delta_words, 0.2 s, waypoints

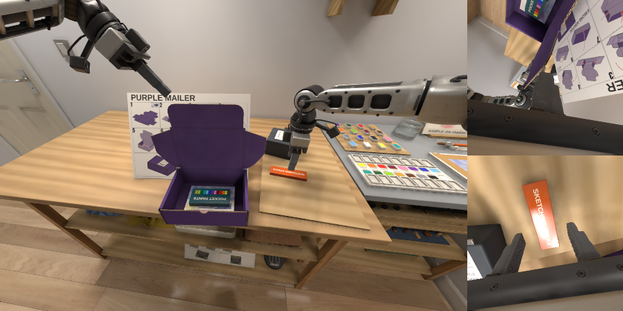R 199 345 414, 0 100 0, -27 0 -96, 63. L -166 109 392, 62 79 -3, -18 17 97, 0. Base. Head -8 38. Camera 425, 0 62 79, 100 0 0

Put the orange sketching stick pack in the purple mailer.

R down 8 tipaway 0 L right 0 B500500500 E501500
